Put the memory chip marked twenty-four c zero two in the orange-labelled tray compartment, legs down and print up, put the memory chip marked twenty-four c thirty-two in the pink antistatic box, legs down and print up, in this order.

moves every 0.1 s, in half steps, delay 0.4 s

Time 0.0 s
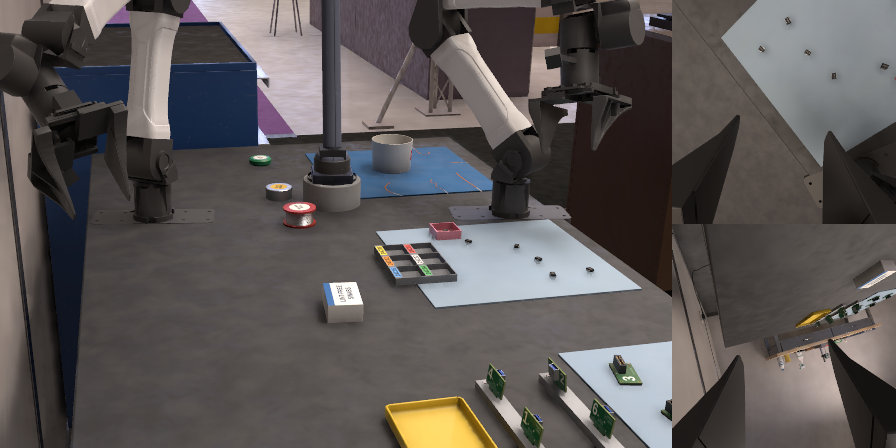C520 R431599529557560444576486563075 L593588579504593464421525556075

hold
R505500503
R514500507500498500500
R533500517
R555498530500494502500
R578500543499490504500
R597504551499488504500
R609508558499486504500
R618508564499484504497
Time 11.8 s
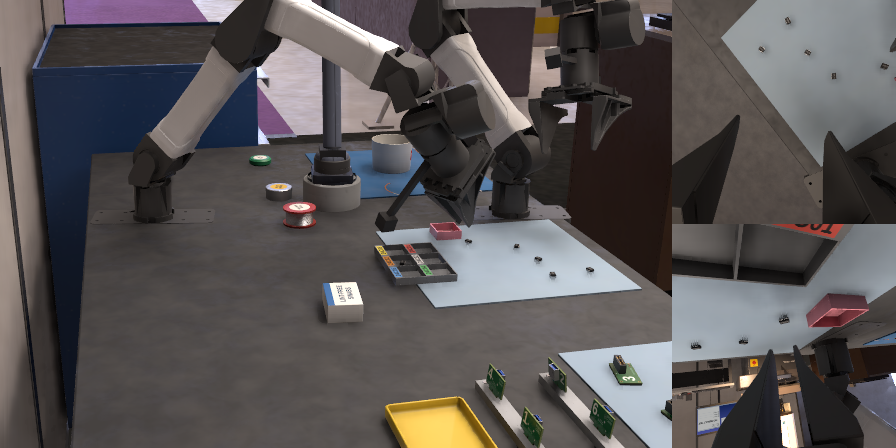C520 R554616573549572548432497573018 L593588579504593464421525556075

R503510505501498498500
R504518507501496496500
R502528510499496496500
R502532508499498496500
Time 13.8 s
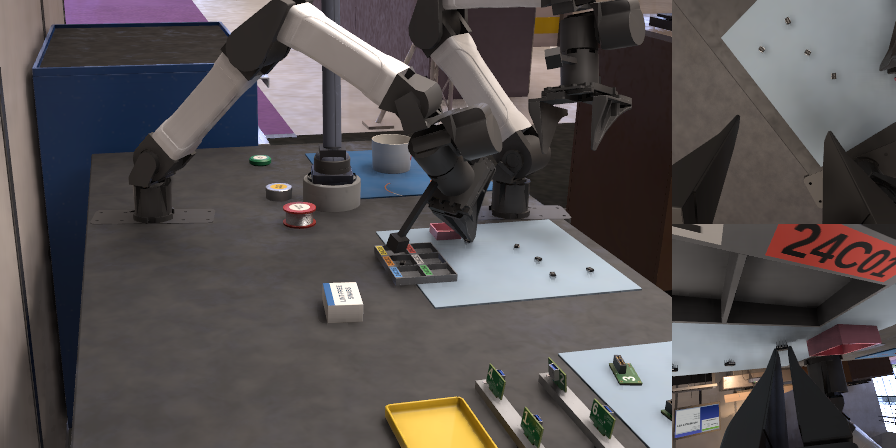C520 R556623576548571551428500569009 L593588579504593464421525556075

R498448507500514498500
R492452510497528497500
R485466516496540499500
R478484522496548501500
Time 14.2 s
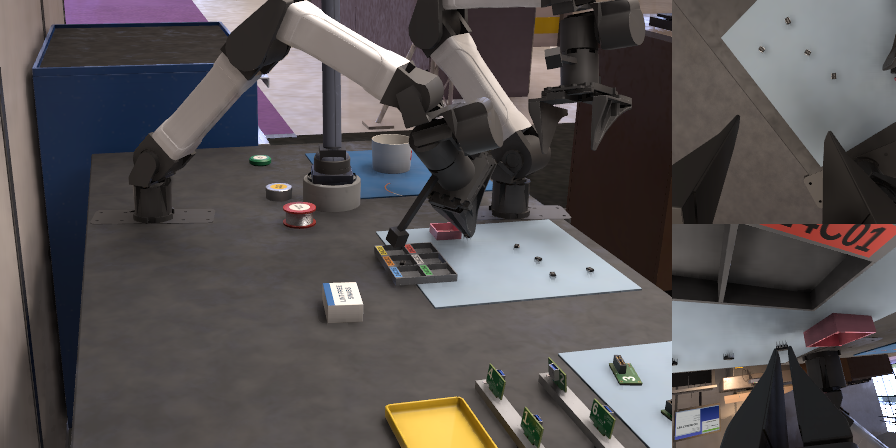C520 R556620576547572551428498569009 L593588579504593464421525556075

R475500525499552502500
R473508523499554502500
R474512521499552502500
R479512517497546503500
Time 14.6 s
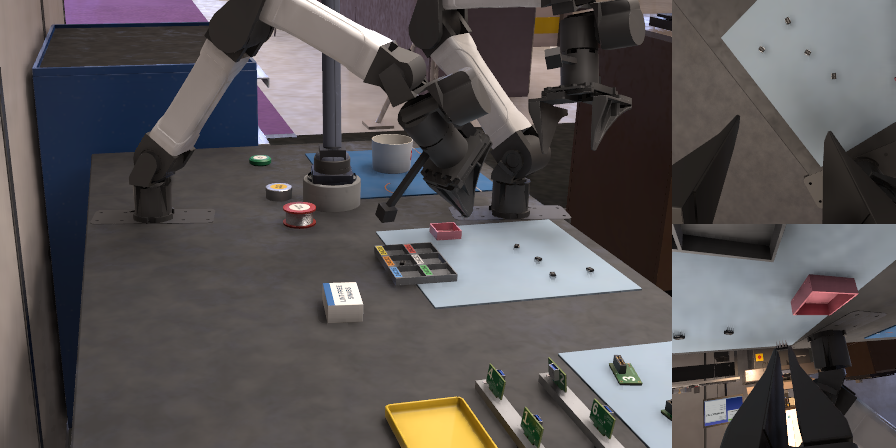C520 R554613578557571541440501580009 L593588579504593464421525556075

R485512514499534502500
R490510511498522500500
R494506508498512500500
hold
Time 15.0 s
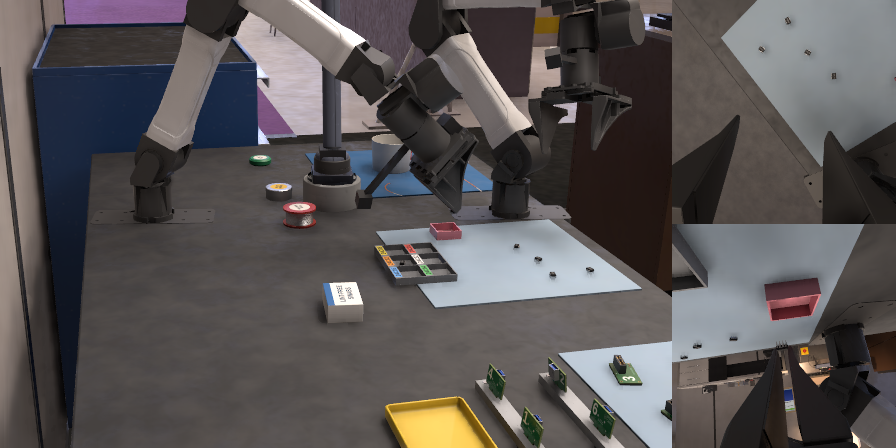C520 R550615582565572522468501595009 L593588579504593464421525556075

hold
hold
R499504502
R499512502500502500500
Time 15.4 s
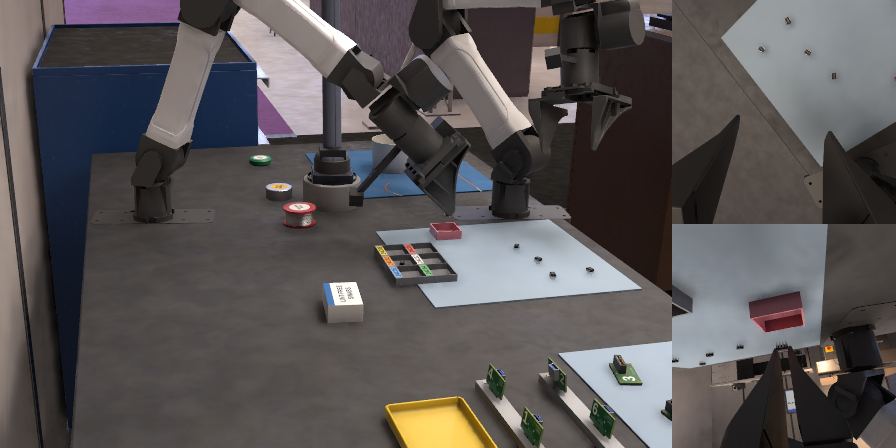C520 R549617584567573513480501598009 L593588579504593464421525556075

R499522502499500504500
R500530500498500507500
R502536500
R502534500
R502526500
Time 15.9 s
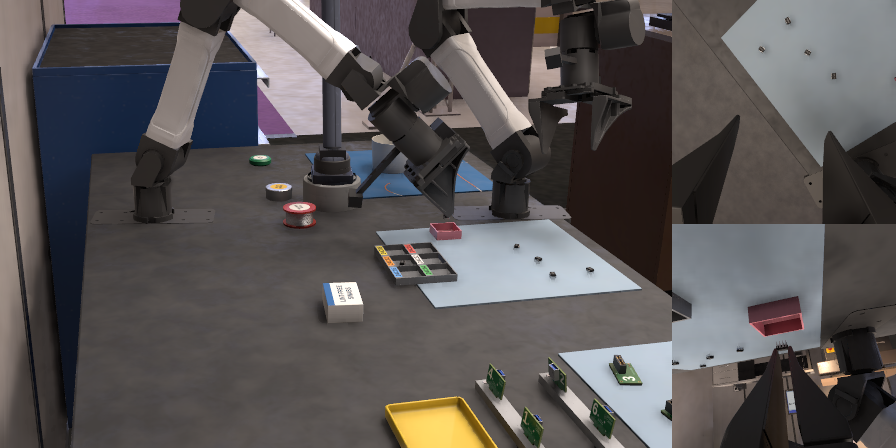C520 R548618584567574512480501598009 L593588579504593464421525556075

R500518500
R500514500
hold
hold
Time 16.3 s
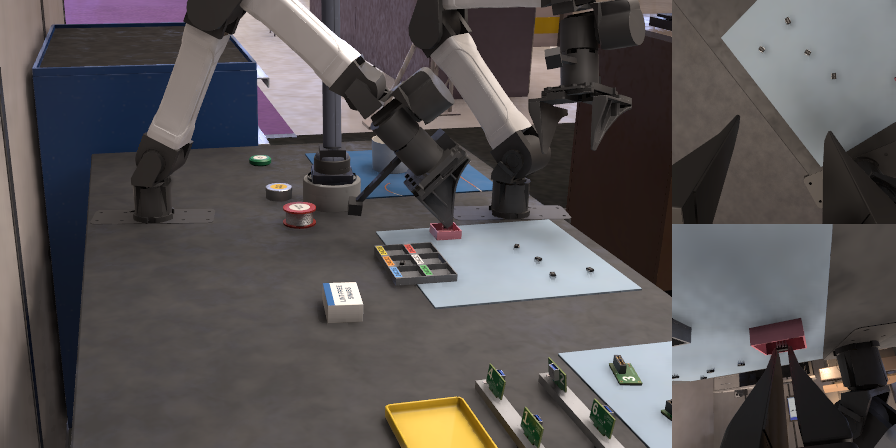C520 R548623584564576512480501598009 L593588579504593464421525556075

hold
R496508501500500502506
hold
hold
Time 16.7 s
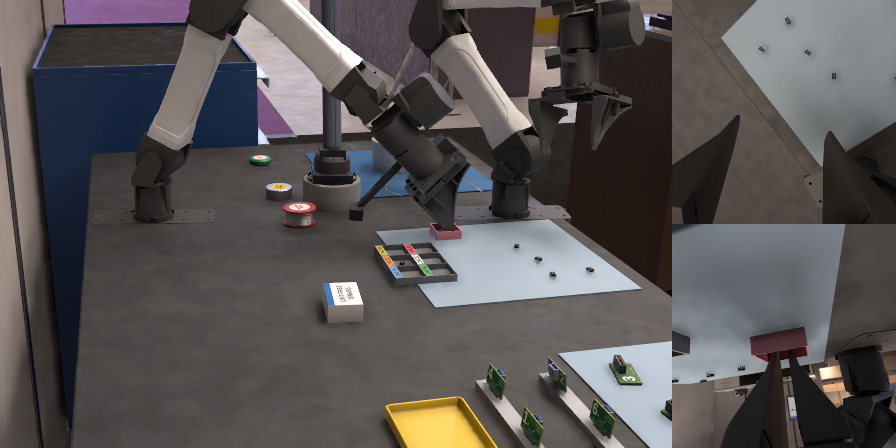C520 R549624584565575512480502598009 L593588579504593464421525556075

hold
R498502500
R496490501
R497476503
R499460504
R499442502500502498503
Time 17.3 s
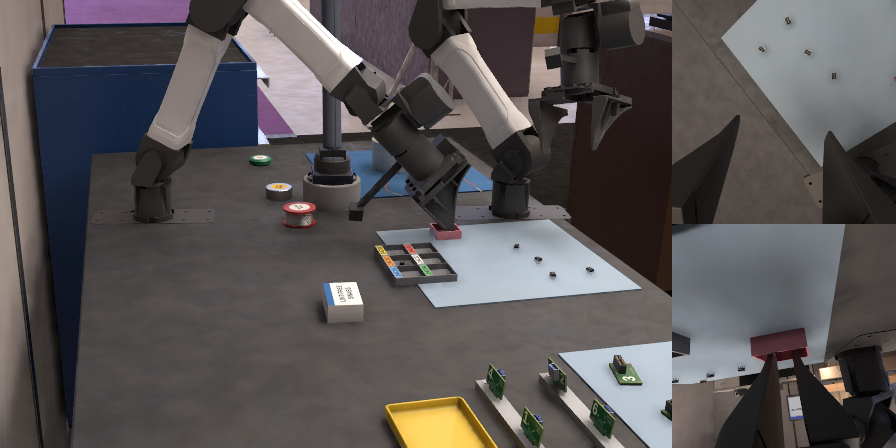C520 R549624584565575512481502598015 L593588579504593464421525556075

R493428504499508494500
R475420508500518492531
R454414515501528487500
R429424519503534485533
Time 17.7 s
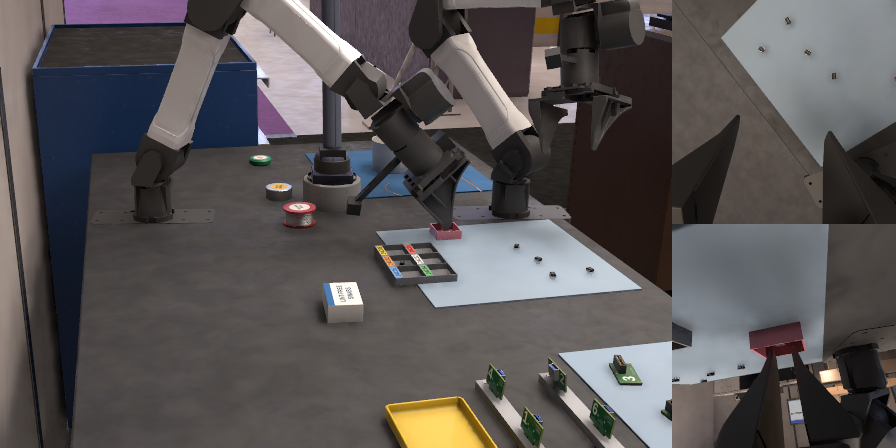C520 R548621584563576512481501598015 L593588579504593464421525556075

R411444521503538485500
R404464519501536487505
R406480519502532491500
R421490515501524494500
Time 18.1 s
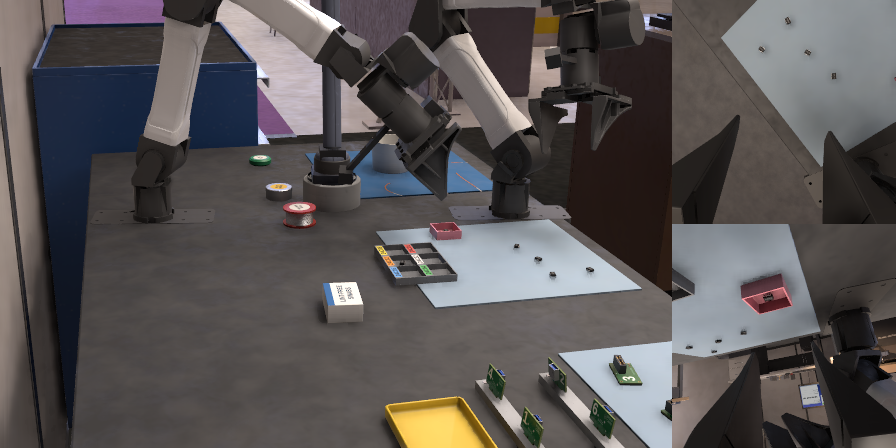C520 R543608586569572505492501600059 L593588579504593464421525556075

R441496510501516496500
R462498505
R480500503
R491500504
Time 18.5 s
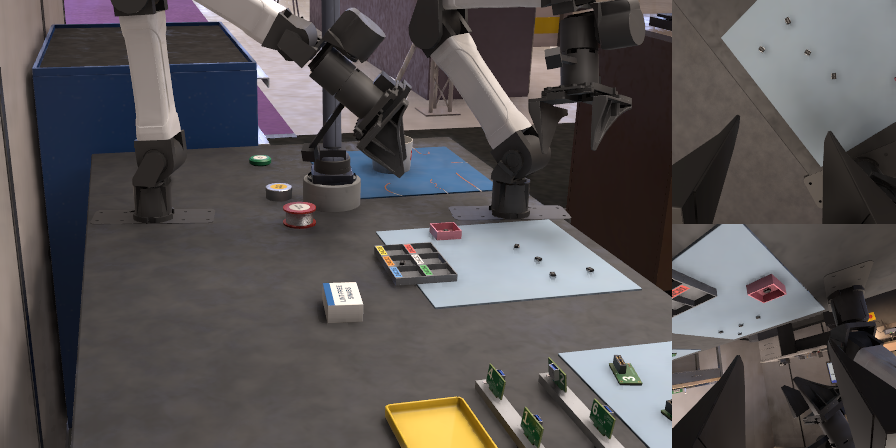C520 R528601589574567491512500599075 L593588579504593464421525556075

hold
hold
hold
hold
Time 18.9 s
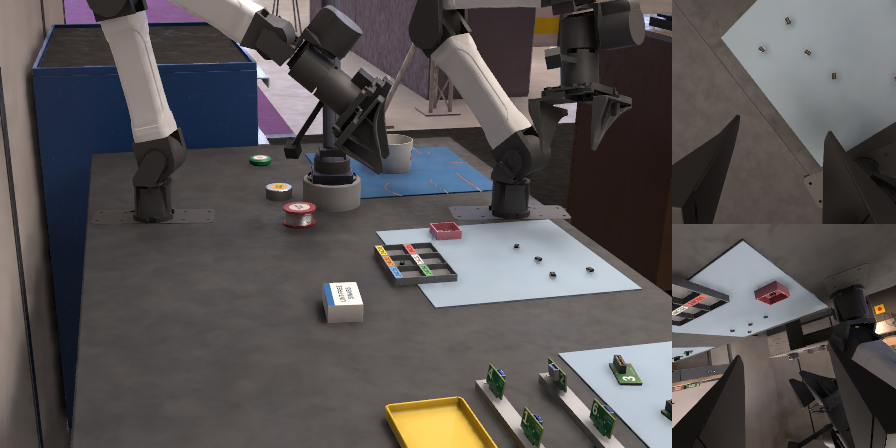C520 R522600590575566488516500599075 L593588579504593464421525556075

hold
hold
hold
hold
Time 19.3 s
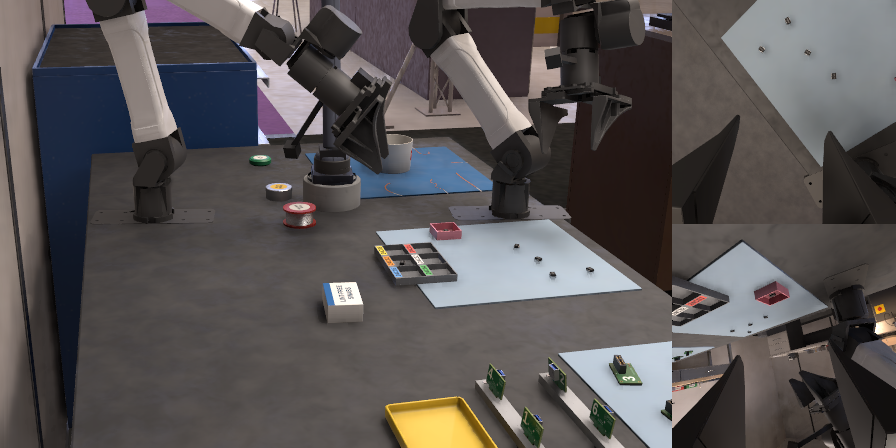C520 R522600590575566488516500599075 L593588579504593464421525556075

hold
hold
hold
hold
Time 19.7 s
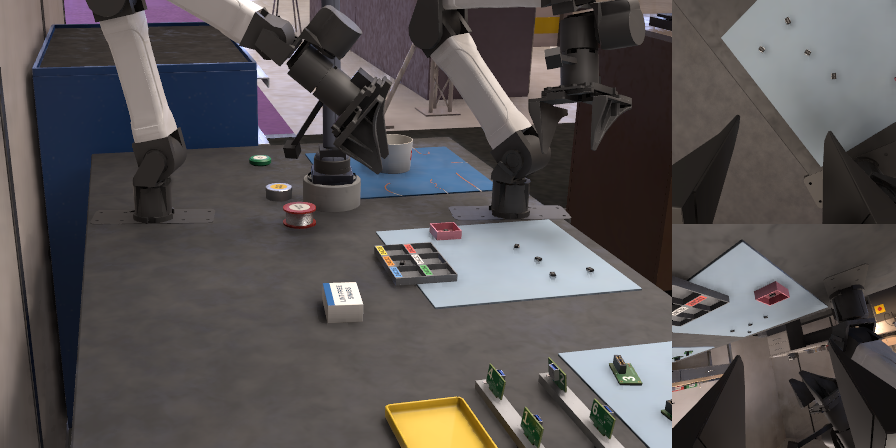C520 R522600590575566488516500599075 L593588579504593464421525556075

done
